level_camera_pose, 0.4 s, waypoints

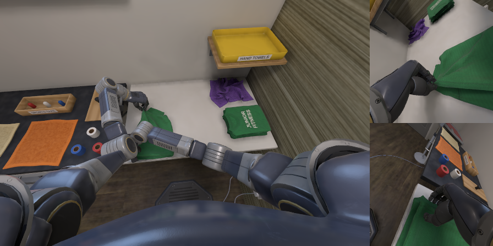R -271 692 227, 4 100 -1, -100 4 7, 36, tips 15 21 124, 21 72 125, 4 72 125, -13 72 122, -27 74 109. L -243 639 462, -6 100 4, -93 -4 -36, 0, tips 15 -38 125, 22 -52 126, 4 -49 126, -12 -47 121, -27 -49 109. Base. Head -6 60. Camera 1536, 0 87 50, 100 0 0
R432673307504600499400504507036t500500500i500500500m500500500r500500500l500500500 L439660365494600504407496464000t500500500i500500500m500500500r500500500l500500500 B500500500 E500500

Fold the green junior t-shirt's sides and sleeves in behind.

R432674314508600499401508507036l500501499 Lt507453471i496527486m501514492
